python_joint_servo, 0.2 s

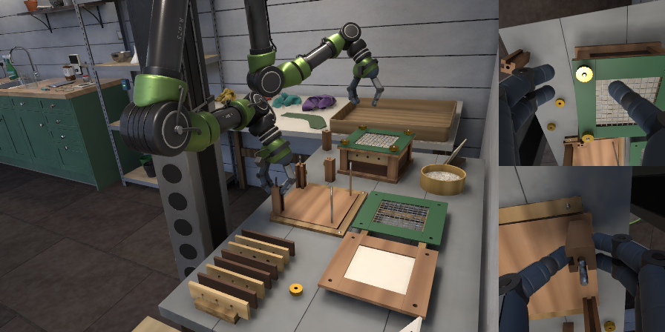R joints -76 -33 119 -37 -88 -85, 177 -76 85, -5 2 -100, -96 28 5, 18, tips 0 -18 143, 12 17 145, -12 18 145. L joints 39 -5 118 37 -94 121, 403 400 205, 0 0 -100, 88 -47 0, 53, tips 0 36 145, 12 -35 147, -12 -35 147. Torso joints 816. Base. Camera 415 -953 565, -31 86 -40, 95 29 -10
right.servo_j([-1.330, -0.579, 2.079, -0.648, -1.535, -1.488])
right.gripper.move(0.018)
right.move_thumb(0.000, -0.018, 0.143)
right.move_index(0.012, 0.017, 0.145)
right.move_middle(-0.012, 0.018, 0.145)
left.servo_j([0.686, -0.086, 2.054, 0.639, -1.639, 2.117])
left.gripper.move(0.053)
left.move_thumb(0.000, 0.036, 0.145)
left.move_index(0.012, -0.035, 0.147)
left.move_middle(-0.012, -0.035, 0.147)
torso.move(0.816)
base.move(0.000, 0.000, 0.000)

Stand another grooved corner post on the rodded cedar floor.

right.servo_j([-1.327, -0.581, 2.080, -0.647, -1.531, -1.489])
right.gripper.move(0.021)
right.move_thumb(0.000, -0.020, 0.144)
right.move_index(0.012, 0.019, 0.145)
right.move_middle(-0.012, 0.020, 0.146)
left.gripper.move(0.054)
